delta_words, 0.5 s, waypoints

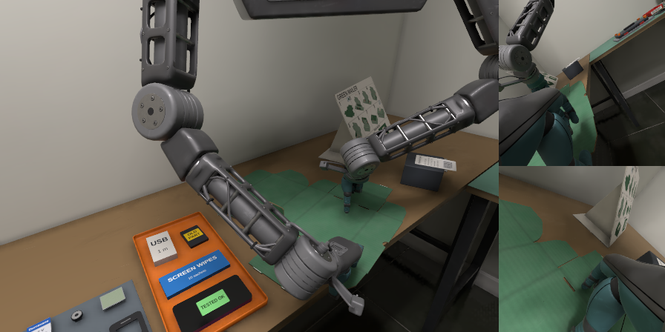R 279 495 705, 0 100 -1, 38 1 92, 47, tips 12 4 125, 15 89 128, 6 44 65, -10 42 57. L 188 493 416, 20 96 22, -63 30 -71, 28, tips 16 -17 107, 16 -77 107, 6 -44 74, -10 -40 66. Base. Camera 513, -2 46 89, 100 4 0

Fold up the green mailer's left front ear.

R right 1 down 9 near 3 tipaway 0 open 2t503497500i500504499m500500500r500501499 L right 6 down 26 away 6 tipaway 4 tipright 4t500500500i501500500m500500499r500500500 B500500500
